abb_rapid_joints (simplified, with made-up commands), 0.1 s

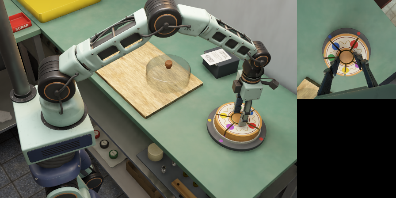R joints 11 54 -1 70 1 56 3, 638 -131 79, 0 0 -100, -28 -96 0, 56. Torso joints 427. Base. Camera -21 -823 1054, 27 65 -71, 93 -37 1
MoveAbsJ [11.3,53.9,-1.5,70.1,1.3,55.8,3.1], v10, fine, tool0;
g_MoveTo 55.8;
Set_torso [426.8];
Set_base [0.0,0.0,0.0];

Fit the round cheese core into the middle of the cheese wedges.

MoveAbsJ [11.2,53.1,-1.5,70.2,1.3,56.4,3.2], v40, fine, tool0;
g_MoveTo 63.8;
Set_base [-0.2,0.0,0.0];
